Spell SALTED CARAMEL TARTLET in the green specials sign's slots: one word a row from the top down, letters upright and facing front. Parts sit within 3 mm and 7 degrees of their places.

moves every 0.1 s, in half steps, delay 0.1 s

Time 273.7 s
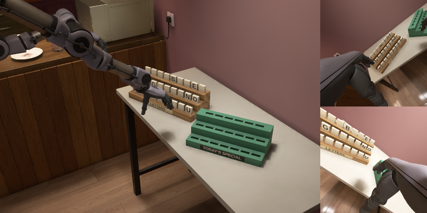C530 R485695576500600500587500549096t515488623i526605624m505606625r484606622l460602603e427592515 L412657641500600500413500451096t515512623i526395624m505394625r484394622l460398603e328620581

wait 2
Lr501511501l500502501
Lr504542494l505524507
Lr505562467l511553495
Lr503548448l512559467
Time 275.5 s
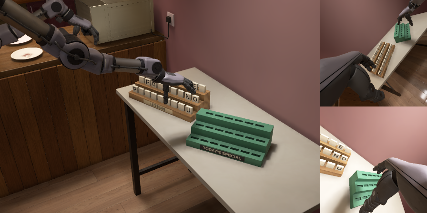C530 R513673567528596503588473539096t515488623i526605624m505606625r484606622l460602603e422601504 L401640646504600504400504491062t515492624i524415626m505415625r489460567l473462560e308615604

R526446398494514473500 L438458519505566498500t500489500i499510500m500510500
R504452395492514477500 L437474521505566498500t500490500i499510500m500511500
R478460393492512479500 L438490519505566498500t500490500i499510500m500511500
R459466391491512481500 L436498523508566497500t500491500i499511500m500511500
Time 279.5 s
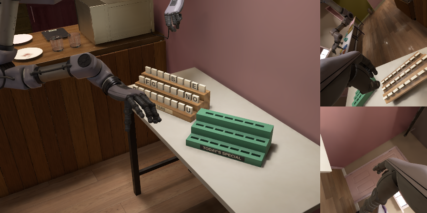C530 R478642469523579443579451464096t515488623i526605624m505606625r484606622l460602603e364614504 L513633659521598496565489575017t515469624i522437625m505437625r489460566l473462559e449564705

hold
hold
hold
hold
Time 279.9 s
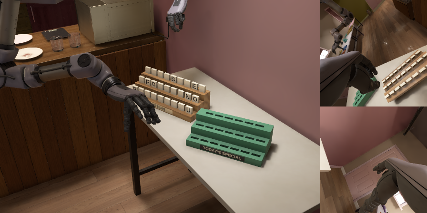C530 R478642469523579443579451463096t515488623i526605624m505606625r484606622l460602603e364614505 L514633658521598496566489575017t515469624i522437625m505437625r489460566l473462559e450564705

hold
R500502500 L500502500
R500508500e500508500 L500508500e500508500
R500520500e500522500 L500520500e500520500
R500534500e500536500 L500534500e500534500
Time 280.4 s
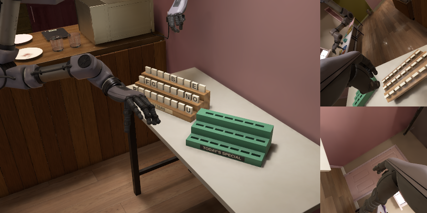C530 R478645469523579443579451463096t515488623i526605624m505606625r484606622l460602603e364616505 L514636658521598496566489575017t515469624i522437625m505437625r489460566l473462559e450566705

R500544500e499542502 L500544500e499548497
R500554500e500544504 L500554500e496562494
R500552500e500544504 L500552500e498558495
R500546500e499544502 L500546500e499548497
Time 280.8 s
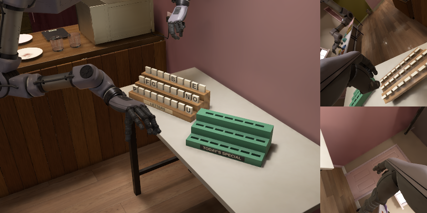C530 R478655469523579443579451463096t515488623i526605624m505606625r484606622l460602603e364624506 L514646658521598496566489575017t515469624i522437625m505437625r489460566l473462559e449577704

R500542500e500542500 L500542500e500542500
R500540500e499542497 L500540500e502538501
R500540500e499544497 L500540500e502540501
R500542500e501544498 L500542500e502542501
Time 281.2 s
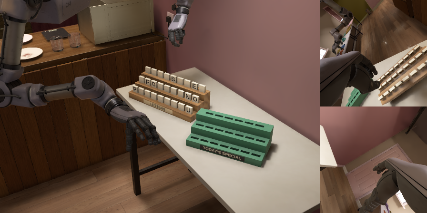C530 R478663469523579443579451463096t515488623i526605624m505606625r484606622l460602603e364633506 L514654659521598496566489575017t515469624i522437625m505437625r489460566l473462559e449585704

R500546500e500544500 L500546500e498548499
R500544500e500542500 L500544500e498546499
R500542500e500542500 L500542500e500542500
R500542500e500544500 L500542500e502540501
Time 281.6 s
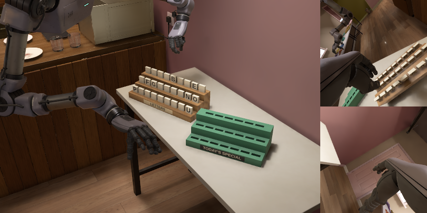C530 R478673469523579443579451463096t515488623i526605624m505606625r484606622l460602603e364642506 L514664658521598496566489575017t515469624i522437625m505437625r489460566l473462559e449595704

R500540500e501544498 L500540500e501540503
R500540500e501544498 L500540500e502540501
R500536500e500542496 L500538500e503534503
R500528500e499538493 L500528500e504520506
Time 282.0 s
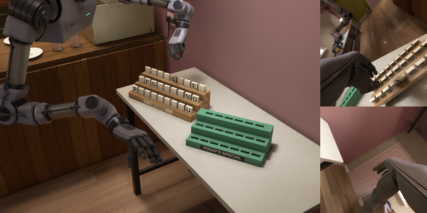C530 R478681469523579443579451463096t515488623i526605624m505606625r484606622l460602603e364651506 L514672658521598496566489575017t515469624i522437625m505437625r489460566l473462559e449603704

L500512500
hold
hold
hold
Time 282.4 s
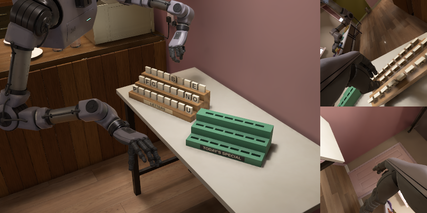C530 R478682469523579443579451463096t515488623i526605624m505606625r484606622l460602603e364654505 L514673658521598496566489575017t515469624i522437625m505437625r489460566l473462559e450603705

hold
L499500491500494504500
L500500480501484507500
L496502464503468512500
